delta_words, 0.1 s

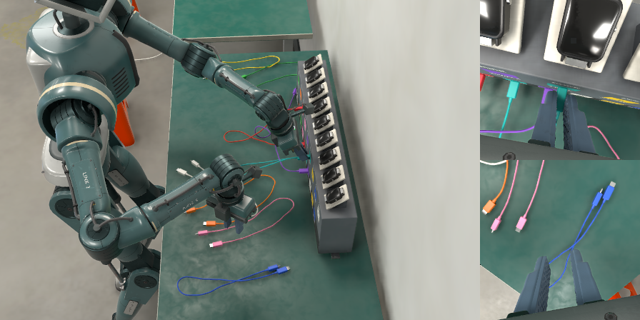R -46 1249 980, 4 100 6, 84 0 -54, 24. L 146 1305 1275, 47 88 2, 4 1 -100, 9. Base. Camera 1427, -2 72 69, 100 2 0

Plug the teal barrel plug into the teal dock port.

R right 2 down 1 tipaway 0 L right 3 away 1 tipaway 0 close 9 B501500500
